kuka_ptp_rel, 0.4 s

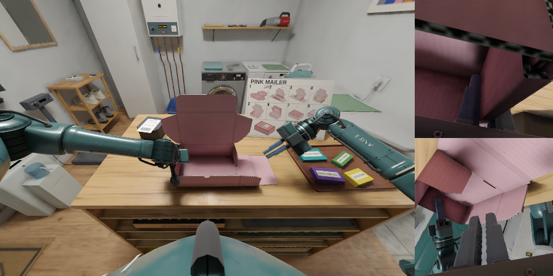R joints 51 54 -45 86 -64 87 -117, 464 -221 116, -14 76 -64, -67 -55 -51, 7. L joints 92 35 -115 113 -137 65 -84, 507 122 37, 59 -1 -81, -1 100 -1, 9. Torso joints 407. Base. Head 0 40. Camera 113 -1 484, 77 0 -64, 0 -100 0

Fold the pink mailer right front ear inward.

R: PTP_REL {A1 -0.17, A2 10.16, A3 -1.12, A4 28.11, A5 -17.87, A6 -4.06, A7 -2.36}
R: GRIP(8.6)
L: GRIP(0.0)
